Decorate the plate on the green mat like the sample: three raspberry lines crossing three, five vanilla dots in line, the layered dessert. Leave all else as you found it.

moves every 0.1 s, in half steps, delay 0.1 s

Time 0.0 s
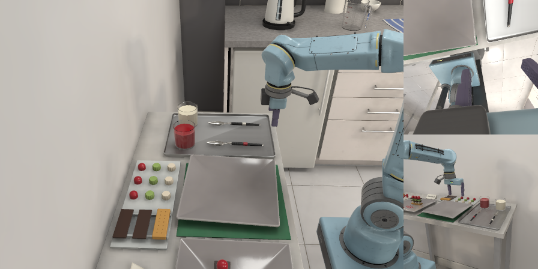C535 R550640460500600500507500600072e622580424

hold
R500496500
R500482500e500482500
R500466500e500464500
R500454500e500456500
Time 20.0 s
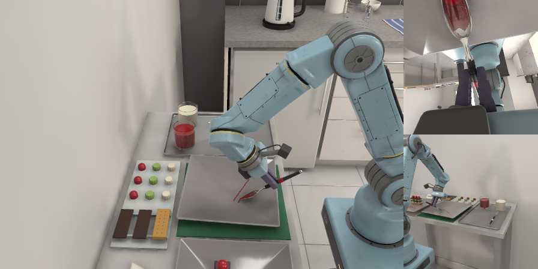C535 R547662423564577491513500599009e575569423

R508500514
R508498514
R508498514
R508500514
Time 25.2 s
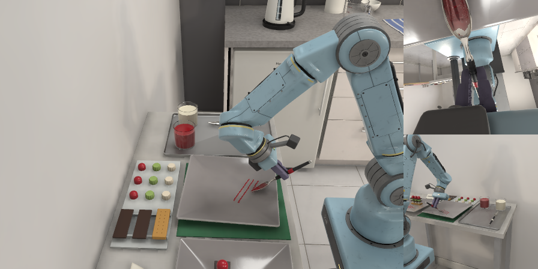C535 R554661429567574492513500599009e578568425

R492500488
R492500488
R492502488
R493502485
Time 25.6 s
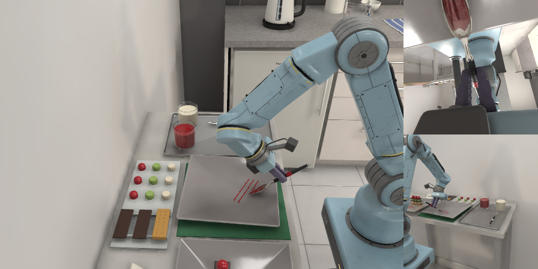C535 R552661426567574491513500599009e577568424

R492500486
R492500488
R492500488
R494500487
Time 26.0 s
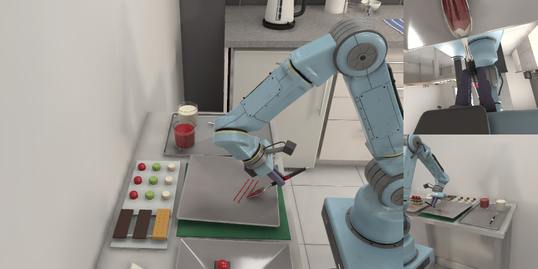C535 R550661423567574492513500599009e576569423

R492500488
R492500488
R492500488
R492500488
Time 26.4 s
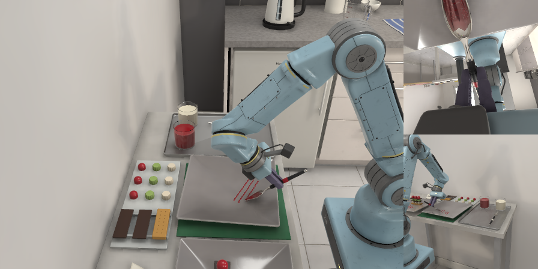C535 R549661420567574491513500599009e575569422

R492498488
R492496488
R496494491
R498490496
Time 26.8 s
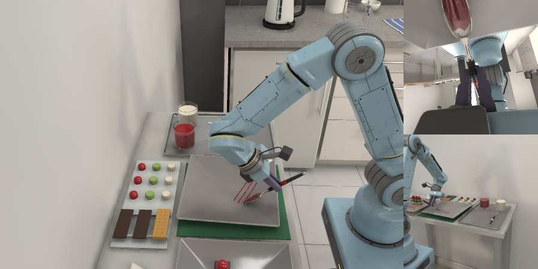C535 R547660418567574491513500599009e574570421

hold
hold
hold
R512494497498500496500
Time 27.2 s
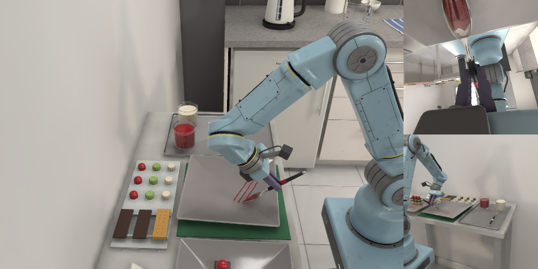C535 R547659418567574491513500599009e575569421

R522492495499500492500
R518500496499500494500
R506508499
R501508502
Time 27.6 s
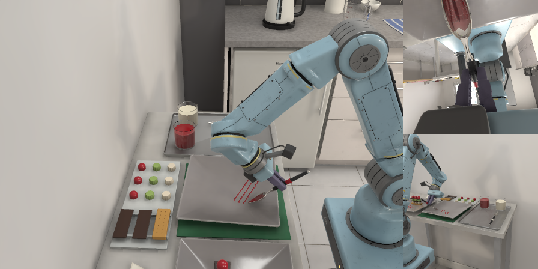C535 R550658417570571491513500599009e576569421

R499506503
R498504505
R498502510
R497500512
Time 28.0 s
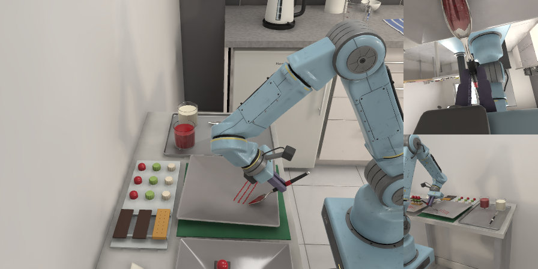C535 R550660417570571491513500599009e575569422

R495500513
R495502513
R496502515
R496500515
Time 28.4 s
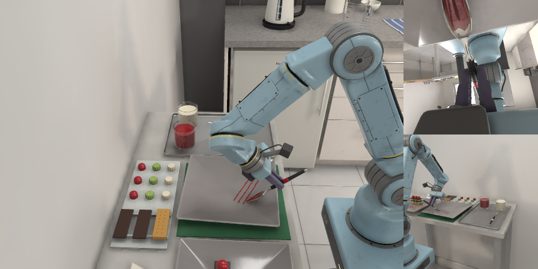C535 R549660421570571491513500599009e574570423

R498500514
R497500512
R495500513
R496500515
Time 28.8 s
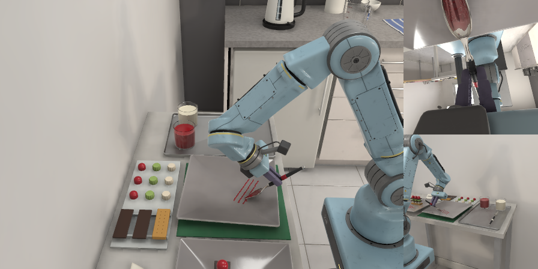C535 R549660423570571491513500599009e573570424

R496500515
R495500513
R495500513
R498500514
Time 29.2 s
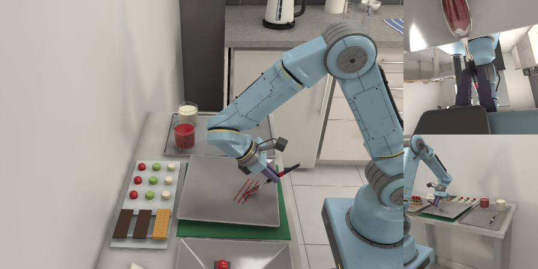C535 R547660427570571491513500599009e572571425

R498500514
R495500513
R495502513
R495502513
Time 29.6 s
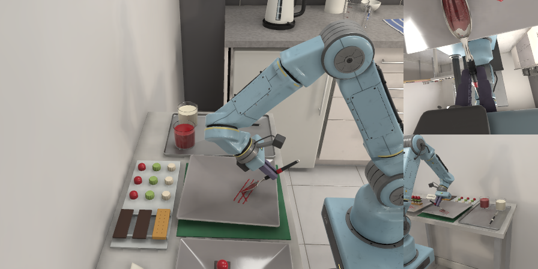C535 R546660430570571491513500599009e571571426

R496500515
R496500515
R497500512
R497500512
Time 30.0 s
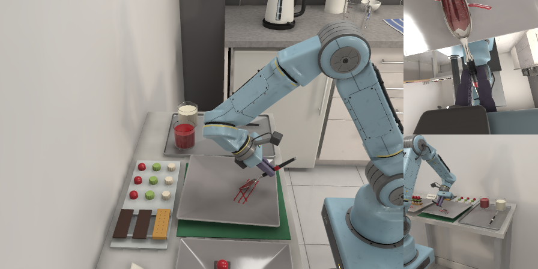C535 R546660433570571491513500599009e571572427

R496500515
R496500515
R495500513
R495500513
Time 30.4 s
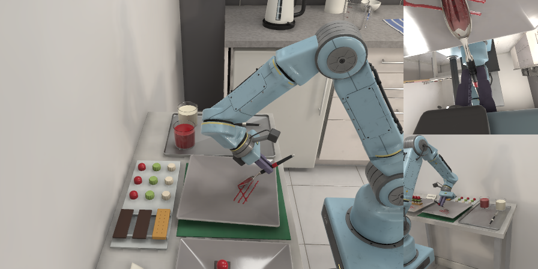C535 R545660436570571491513500599009e570572428

R496500515
R498500514
R497498512
R495498513
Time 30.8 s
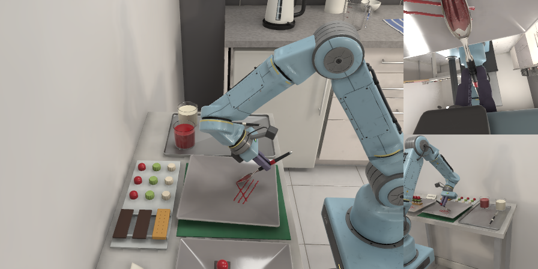C535 R544660439570571491513500599009e569573429

R495498513
R498494510
R500488504
hold
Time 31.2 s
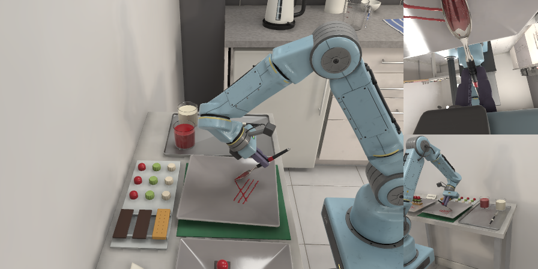C535 R543659441570571491513500599009e569573430

hold
hold
R509496505499500494500
R518494510498500490500
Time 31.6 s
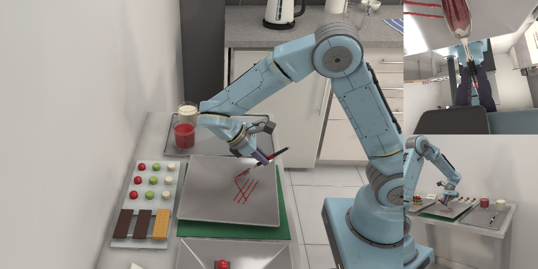C535 R543658442570571491513500599009e569573430

R514500507499500494500
R505506502
R500510500
R501508497
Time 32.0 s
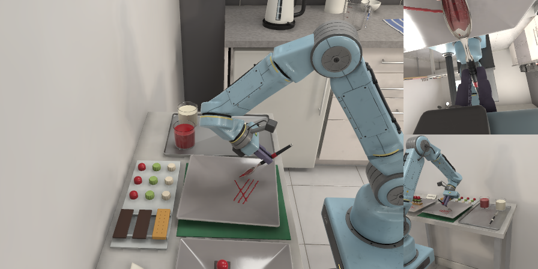C535 R546659443573568491513500599009e569573431

R503504492
R504502489
R504500489
R503500488
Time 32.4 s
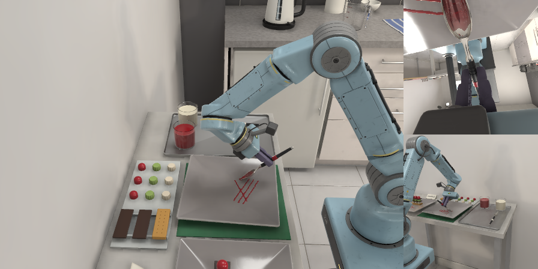C535 R546660442573568491513500599009e569573431

R504500485
R504500485
R505500487
R503500488
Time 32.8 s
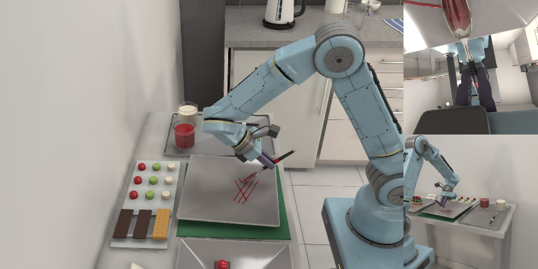C535 R547660438573568491513500599009e570572429

R504500485
R504500485
R505500487
R503500488
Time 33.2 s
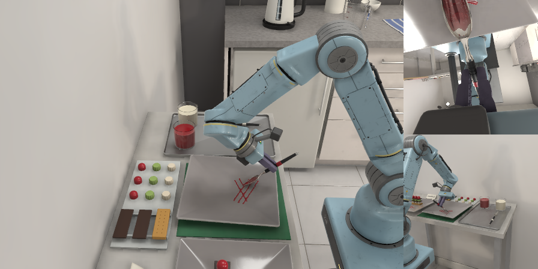C535 R548660435573568491513500599009e571572428

R502500486
R504500485
R505500487
R505498487
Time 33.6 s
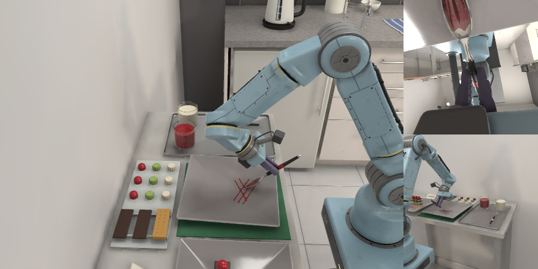C535 R549660432573568491513500599009e572571427

R504498485
R504500485
R503500488
R503500488
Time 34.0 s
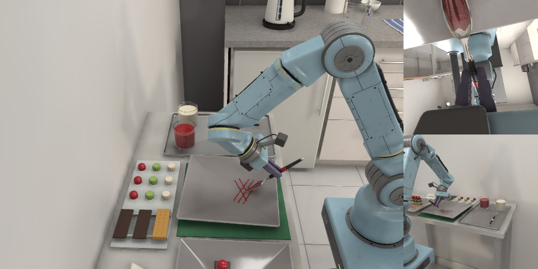C535 R550659429573568491513500599009e572571426

R504498485
R504498485
R505500487
R505500487
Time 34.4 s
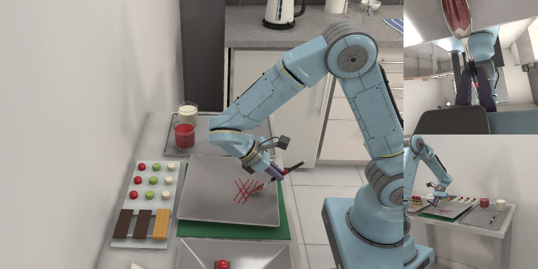C535 R551659426573568491513500599009e573570425

R503500488
R502500486
R504498485
R504498485
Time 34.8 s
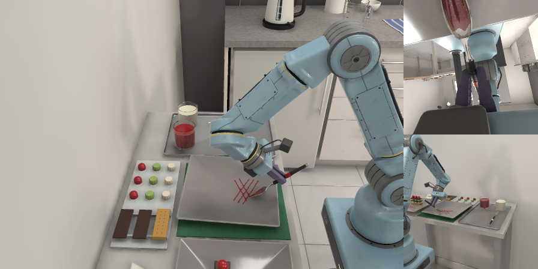C535 R552659423573568491513500599009e574570424

R503498488
R503498488
R505498487
R505498487
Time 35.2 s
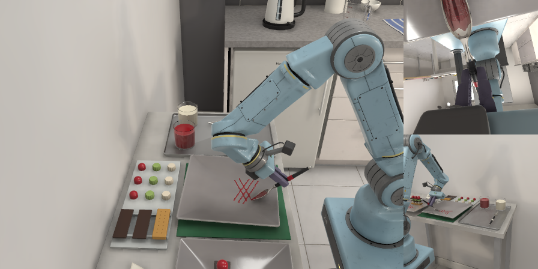C535 R552659420573568491513500599009e575569423

R502494490
R502488495
hold
hold
